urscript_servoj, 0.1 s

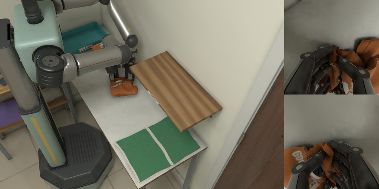R joints 76 -15 -117 80 -66 -14 112, 382 128 782, 8 -2 -100, 28 96 1, 8, tips 0 -18 145, 23 3 147, 0 8 148, -23 2 147. L joints 87 14 -128 88 -53 1 -121, 482 100 784, -6 1 -100, -27 -96 0, 7, tips 0 13 145, 23 -4 148, 0 -11 148, -23 -2 147. Torso joints 795. Base. Camera 192 -1079 2130, 19 59 -78, 96 -29 1
servoj([1.3273, -0.2613, -2.0492, 1.3887, -1.1488, -0.2427, 1.9604]) # right
rq_move(239) # right
set_thumb([0.000, -0.018, 0.145]) # right
set_index([0.023, 0.003, 0.147]) # right
set_middle([0.000, 0.008, 0.148]) # right
set_ring([-0.023, 0.002, 0.147]) # right
servoj([1.5135, 0.2509, -2.2281, 1.5375, -0.9272, 0.0117, -2.1169]) # left
rq_move(241) # left
set_thumb([0.000, 0.013, 0.145]) # left
set_index([0.023, -0.004, 0.148]) # left
set_middle([0.000, -0.011, 0.148]) # left
set_ring([-0.023, -0.002, 0.147]) # left
set_torso([0.795])
set_base([0.000, 0.000, 0.0000])

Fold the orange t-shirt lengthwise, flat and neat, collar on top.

servoj([1.3236, -0.2610, -2.0543, 1.3851, -1.1464, -0.2437, 1.9571]) # right
rq_move(254) # right
set_thumb([0.000, -0.003, 0.139]) # right
set_index([0.023, -0.003, 0.143]) # right
set_middle([0.000, 0.000, 0.144]) # right
set_ring([-0.023, -0.006, 0.143]) # right
servoj([1.5085, 0.2460, -2.2303, 1.5308, -0.9264, 0.0118, -2.1175]) # left
rq_move(255) # left
set_thumb([0.000, -0.001, 0.139]) # left
set_index([0.023, 0.003, 0.143]) # left
set_middle([0.000, -0.001, 0.144]) # left
set_ring([-0.023, 0.003, 0.143]) # left
set_base([0.000, 0.000, -0.0006])
